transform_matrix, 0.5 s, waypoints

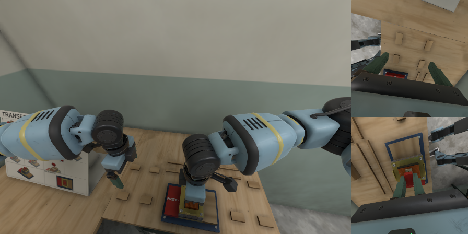R 351 -56 116, 0 -1 -100, -99 16 0, 19. L 426 175 131, 0 0 -100, 99 -15 0, 106. Head 0 38. Camera 182 0 562, 79 0 -62, 0 -100 0
right matrix: -0.159 -0.987 0.002 0.351 -0.987 0.159 -0.010 -0.056 0.009 -0.003 -1.000 0.116; gripper: 0.019
left matrix: 0.154 0.988 0.004 0.426 0.988 -0.154 0.005 0.175 0.005 0.003 -1.000 0.131; gripper: 0.106
head: 0.000 0.665

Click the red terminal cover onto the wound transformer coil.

right matrix: -0.159 -0.987 0.002 0.351 -0.987 0.159 -0.010 -0.057 0.009 -0.003 -1.000 0.103; gripper: 0.009
left matrix: 0.154 0.988 0.004 0.426 0.988 -0.154 0.005 0.175 0.006 0.003 -1.000 0.131
